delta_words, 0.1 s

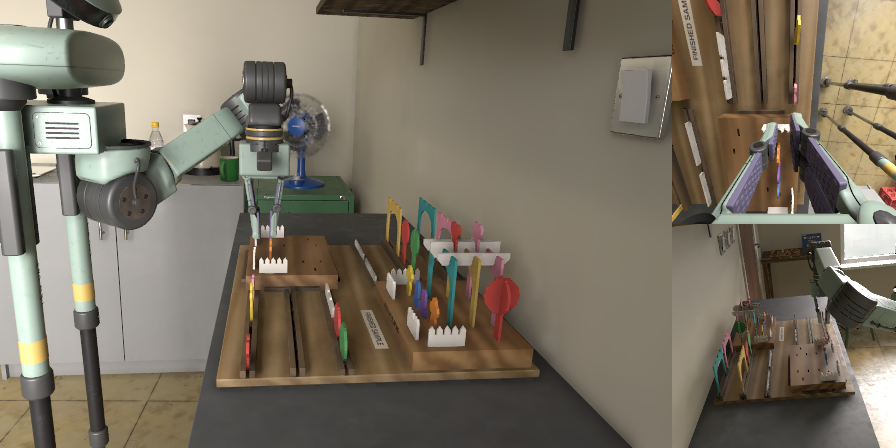R -117 248 934, 0 100 0, -99 0 -12, 16. Base. Camera 386, 1 25 97, 100 -3 0

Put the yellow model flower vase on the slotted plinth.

R left 2 down 6 near 58 tipaway 0 B500500500
